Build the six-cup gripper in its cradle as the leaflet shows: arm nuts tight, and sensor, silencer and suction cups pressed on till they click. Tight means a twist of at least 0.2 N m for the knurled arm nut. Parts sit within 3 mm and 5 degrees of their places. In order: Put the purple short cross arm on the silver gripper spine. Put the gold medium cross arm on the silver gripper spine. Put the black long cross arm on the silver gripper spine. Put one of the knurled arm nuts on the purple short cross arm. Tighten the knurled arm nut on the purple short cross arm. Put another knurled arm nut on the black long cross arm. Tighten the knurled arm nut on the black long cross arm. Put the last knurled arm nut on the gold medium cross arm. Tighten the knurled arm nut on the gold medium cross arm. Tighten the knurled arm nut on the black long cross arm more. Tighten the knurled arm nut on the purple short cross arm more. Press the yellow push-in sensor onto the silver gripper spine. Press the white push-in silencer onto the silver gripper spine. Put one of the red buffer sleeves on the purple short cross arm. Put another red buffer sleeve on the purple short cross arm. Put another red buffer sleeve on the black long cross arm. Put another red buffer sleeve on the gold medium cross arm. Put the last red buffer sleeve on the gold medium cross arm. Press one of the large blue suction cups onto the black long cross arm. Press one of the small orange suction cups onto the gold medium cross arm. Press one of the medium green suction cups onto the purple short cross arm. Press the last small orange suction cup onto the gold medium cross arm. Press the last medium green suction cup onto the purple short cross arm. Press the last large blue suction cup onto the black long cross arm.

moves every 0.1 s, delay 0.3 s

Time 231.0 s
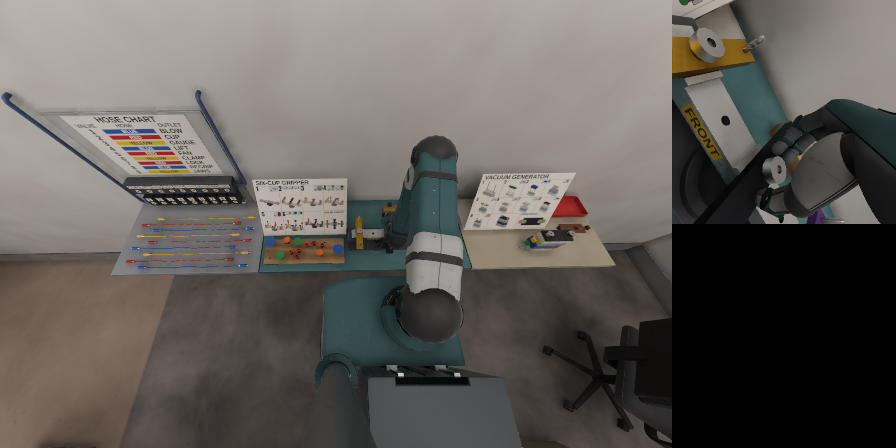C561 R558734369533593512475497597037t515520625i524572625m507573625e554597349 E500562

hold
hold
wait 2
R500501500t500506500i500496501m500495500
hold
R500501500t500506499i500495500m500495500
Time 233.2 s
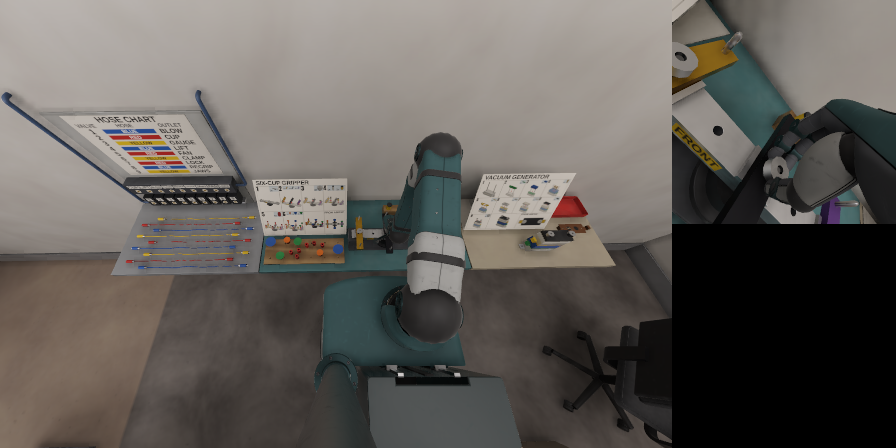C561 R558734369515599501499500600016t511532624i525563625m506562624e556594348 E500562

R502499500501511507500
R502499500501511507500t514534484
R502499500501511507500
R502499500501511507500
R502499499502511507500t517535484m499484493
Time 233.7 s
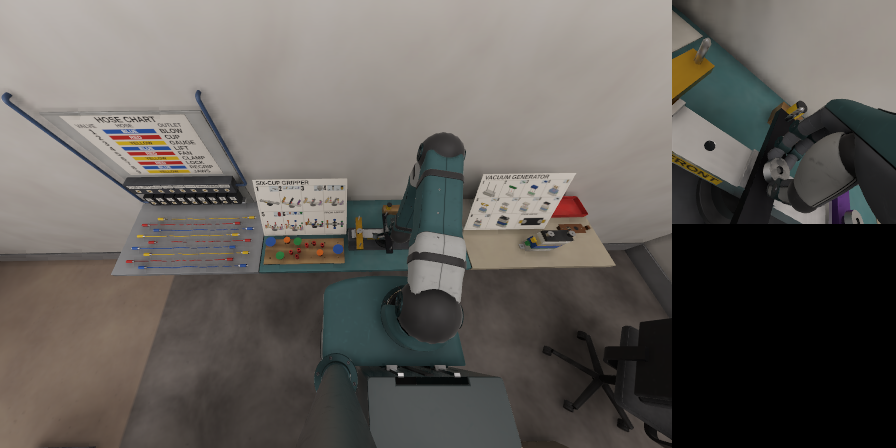C561 R558734369502600500518500598015t508532623i524561625m506563624e557593348 E500562

R502499499502511507500
R502500499502511507500t519535484m499483493
R502500499503511507500t520535483
R502500498503511507500
R502500498503511507500t523535483i496483493m498482492
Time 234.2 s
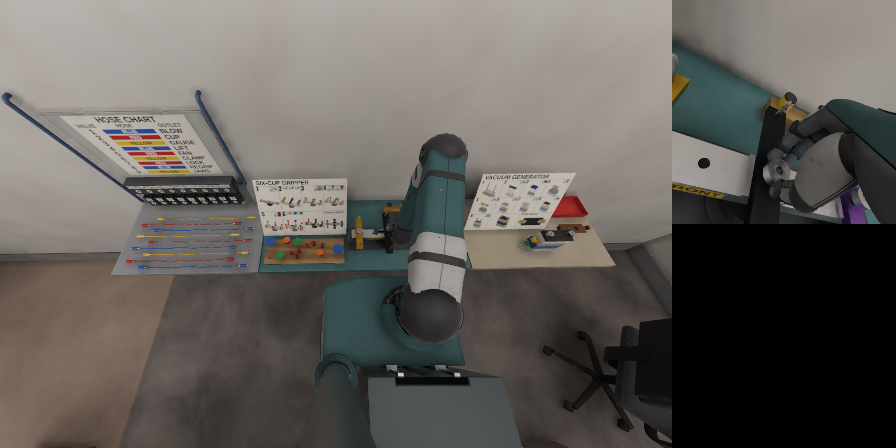C561 R558734369490599504536500593014t506533623i524560625m507563624e559594348 E500562

R502500498504511507500
R502500498504511507500t525535483
R502501498504511508500
R501501498505512508500
R501501498506512508500
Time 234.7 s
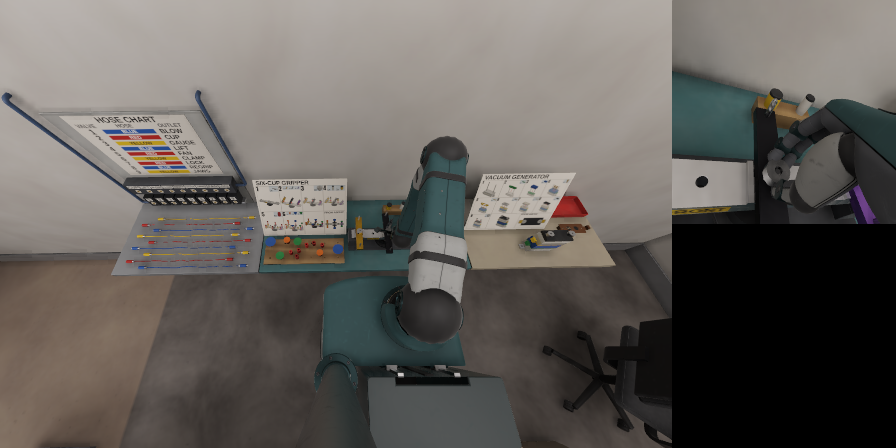C561 R558734369479597514553500585014t505533622i524561625m508564625e560596348 E500562

R501501498506511507500i496480491m498481491
R501501499504507505500
hold
hold
Rt514529487i498481492m499484493
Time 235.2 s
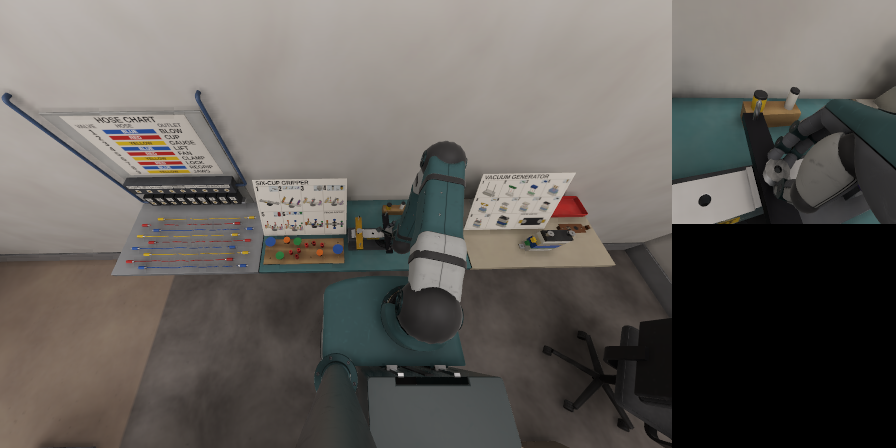C561 R558734369471592526567500575012t503536621i524563626m506564625e561600348 E500562

R498500501500500500500
hold
hold
hold
R499500500500500500500
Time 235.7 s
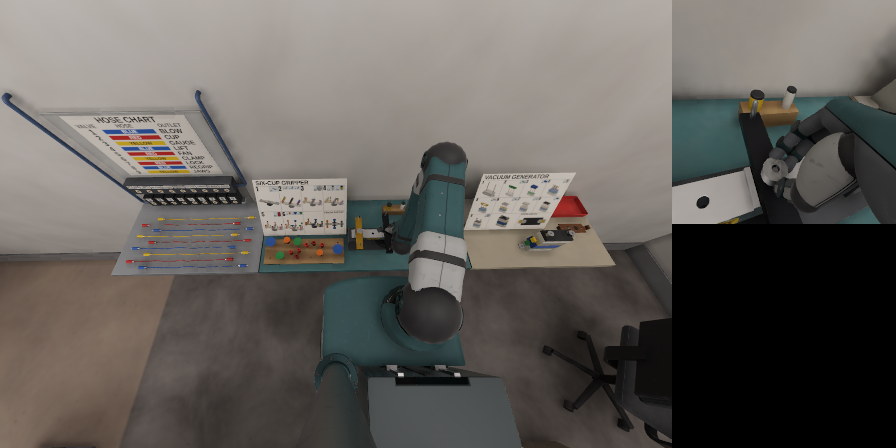C561 R559734368471592526567500574010t504537621i523563626m505561624e562600348 E500562

hold
hold
hold
R499500500500500500500
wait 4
Rt509515495i498489496m500493497
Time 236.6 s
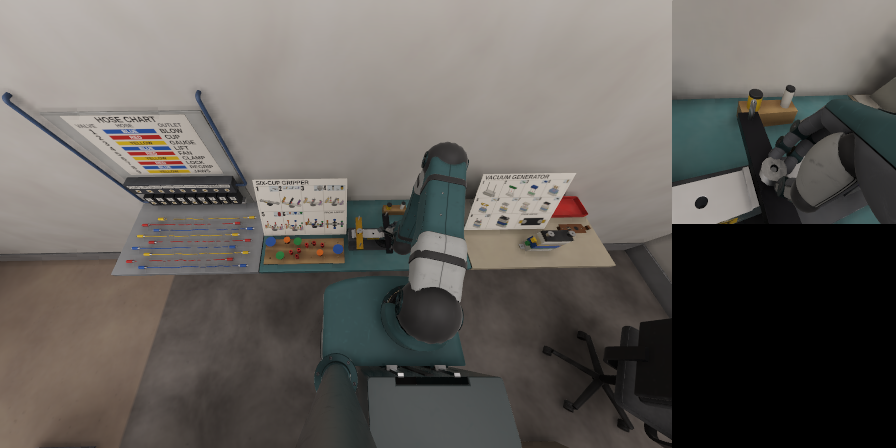C561 R560734368471592526568500573008t504538621i524563625m505559624e562600348 E500562

Rt501501500i500499500m500499500
Rt500498500i500502500m500502500
Rt500496500i500504500m500504500
Rt503489501i500509499m500509500
Rt509485503i500510500m500513501
R500500500t511486503i500505500m501508501
Rt508494502
hold
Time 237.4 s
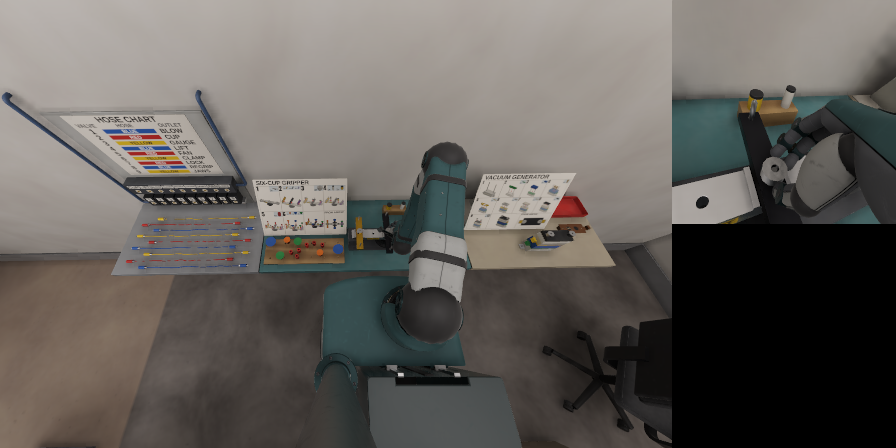C561 R560734368471592526568500573028t506527622i524572625m506569624e562600348 E500562

Ri500499500
hold
Rt501500500
R500500500500498498500
R499500501499494495500
R498500502498491493500
R497499502498488490500
